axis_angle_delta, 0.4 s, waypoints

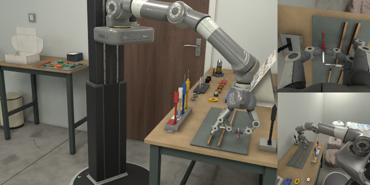R 809 105 40, 6 -8 -99, -81 -58 -1, 4, tips 0 -16 158, 30 96 176, 0 11 160, -30 95 177. Base. Camera 1550 -913 556, -79 55 -28, 57 82 2

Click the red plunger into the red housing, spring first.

position: -1.6 -0.7 4.3; rotation: 0.75 -0.25 -0.61 25.1; gripper: 0.0; thumb: 0.0 0.7 -0.4; index: 0.0 0.0 0.0; middle: 0.0 -1.1 -0.6; ring: 0.0 0.0 0.0
